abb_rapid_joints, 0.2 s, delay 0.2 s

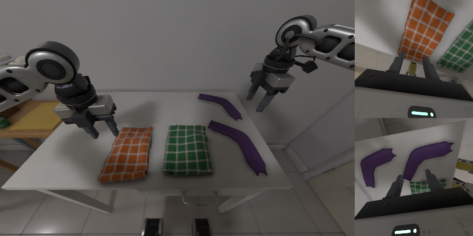R joints 98 55 -88 95 -85 98 -53, 464 -280 331, 0 0 -100, -100 -8 0, 58. L joints 74 59 -63 126 91 -106 75, 347 223 303, 0 0 -100, 16 -99 0, 49. Torso joints 376. Base. Head 0 45. Camera 121 0 594, 71 0 -71, 0 -100 0
T_ROB_R: MoveAbsJ [98.1,54.5,-88.3,95.5,-84.7,97.9,-53.3], vmax, fine, tool0;
T_ROB_R: g_MoveTo 58.0;
T_ROB_L: MoveAbsJ [73.8,58.8,-62.5,126.4,91.1,-105.7,75.1], vmax, fine, tool0;
T_ROB_L: g_MoveTo 49.0;
Set_torso [375.9];
Set_base [0.0,0.0,0.0];
Set_head [0.0,44.9];

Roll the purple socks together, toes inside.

T_ROB_R: MoveAbsJ [91.1,49.6,-90.5,81.6,-89.5,90.6,-67.2], vmax, fine, tool0;
T_ROB_R: g_MoveTo 55.0;
Set_base [-0.1,0.0,0.0];
Set_head [0.1,44.8];
